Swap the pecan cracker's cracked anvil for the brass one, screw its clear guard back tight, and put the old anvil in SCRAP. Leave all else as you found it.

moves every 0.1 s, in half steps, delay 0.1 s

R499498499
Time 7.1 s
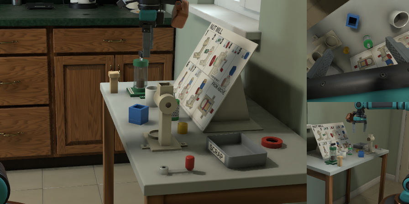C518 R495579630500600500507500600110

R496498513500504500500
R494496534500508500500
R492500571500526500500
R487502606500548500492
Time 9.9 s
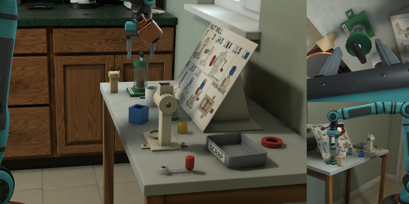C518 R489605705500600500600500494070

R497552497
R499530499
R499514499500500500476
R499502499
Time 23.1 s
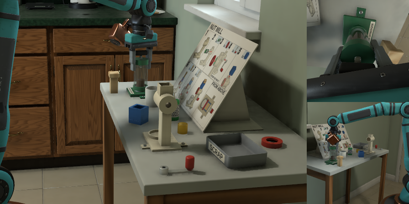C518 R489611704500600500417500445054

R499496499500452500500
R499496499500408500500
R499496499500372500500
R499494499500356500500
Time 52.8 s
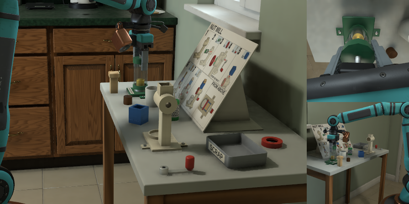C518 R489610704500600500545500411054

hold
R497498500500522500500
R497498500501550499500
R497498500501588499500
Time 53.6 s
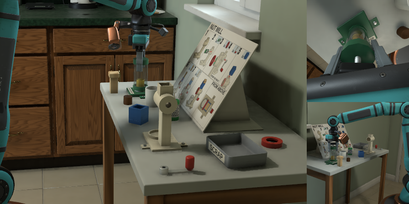C518 R489610704500600500470500405054

R497500500500644500500
R496500499500644500500
R496500499500644500500
R496500499500642500500
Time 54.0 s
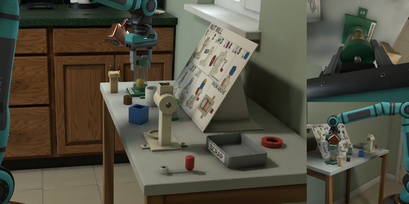C518 R489611704500600500411500455054

R496500499500642500500
R496500499500644500500
R496500499500644500500
R496500499500644500500
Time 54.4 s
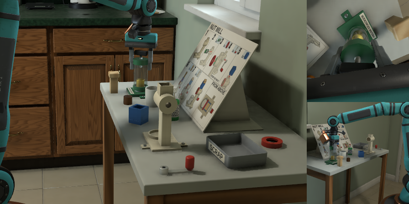C518 R489611704500600500403500523054

R496500499500642500500
R494500497500642500500
R494500497500644500500
R493500499500644500500
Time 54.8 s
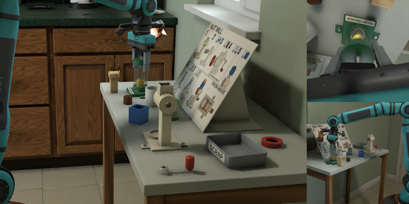C518 R489611704500600500449500586054

R493500499500644500500
R494500500500642500500
R494500500500642500500
R494500500500644500500
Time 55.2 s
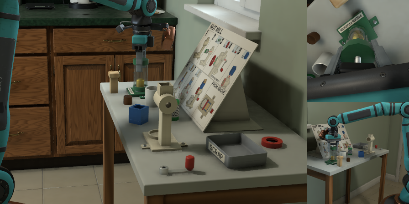C518 R489611704500600500526500597054

R494500500500644500500
R494500500500644500500
R494500500500642500500
R494500500500642500500
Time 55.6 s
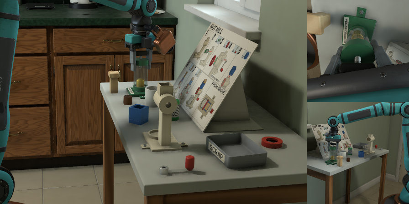C518 R489611704500600500588500548054

R494500500500642500500
R496500501500642500500
R496500501500612500500
R496498501500568500500
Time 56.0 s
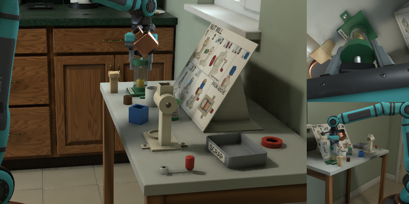C518 R489611704500600500596500472054

hold
hold
hold
hold
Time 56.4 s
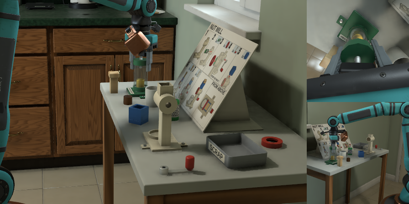C518 R489611704500600500588500453054

R497498500500502500510
R497498500500502500509
R499496496
R499496496501492499500
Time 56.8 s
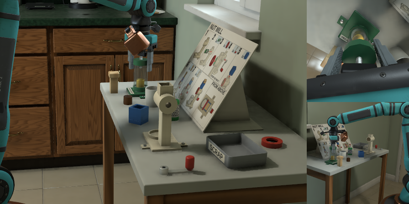C518 R489611705500600500588500453063

R497496497501454499500
R497498500500412500500
R497498500500378500500
R497498500500362500500
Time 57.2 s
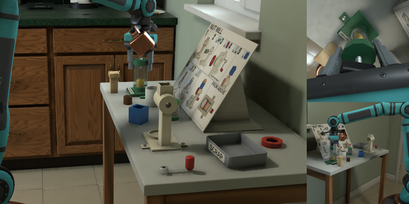C518 R489611704500600500598500479063

R499496499500358500500
R499496499500356500500
R499496499500356500500
R499498499500356500500
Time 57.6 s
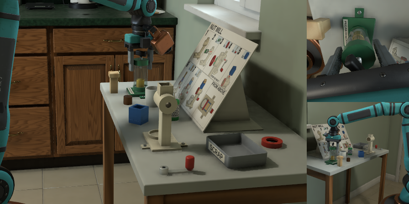C518 R489611704500600500583500555063

R497496497501358499500
R499496499501358499500
R499496499501358499500
R499498499500358500500
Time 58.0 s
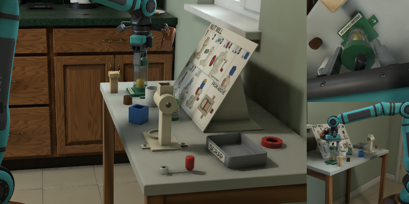C518 R489611704500600500508500600063

R499498499500358500500
R497498497500356500500
R497496497501356501500
R497496497501356501500
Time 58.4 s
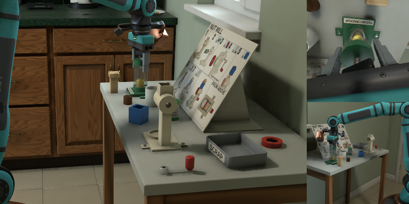C518 R489611704500600500442500581063

R499498499500358500500
R499498499500358500500
R499498499500358500500
R499496499500356500500
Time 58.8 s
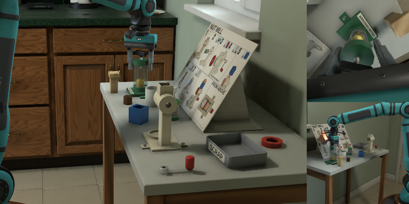C518 R489611704500600500400500504063

R499496499500356500500
R499498499500356500500
R499498499499358501500
R499498499499358501500
